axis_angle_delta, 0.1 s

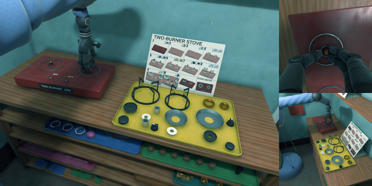R 841 14 105, -1 -1 -100, -100 3 1, 18, tips 0 -21 176, 15 20 178, -15 19 178. Base. Camera 13 -562 677, 75 24 -61, 33 -94 5

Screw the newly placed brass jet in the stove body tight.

position: -0.1 0.2 0.1; rotation: 0.02 -0.01 1.00 26.5; gripper: 1.8; thumb: 0.0 0.0 0.0; index: 0.0 0.0 0.0; middle: 0.0 0.0 0.0
base: 0.0 0.0 0.0
